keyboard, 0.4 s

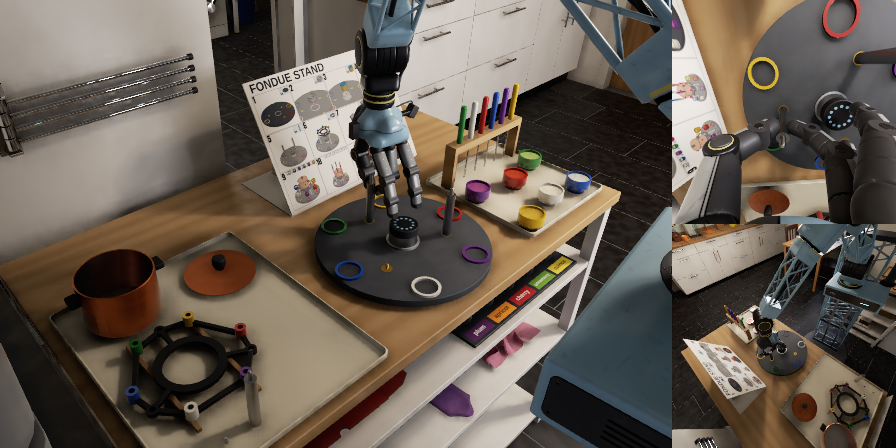R 83 618 1033, 0 100 1, 57 1 -82, 7, tips 0 -18 175, 30 94 177, 0 13 177, -30 95 176. Camera 727, 0 57 82, 100 0 0

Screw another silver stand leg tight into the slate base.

> a2 thumb 0 -13 5 middle 0 16 7
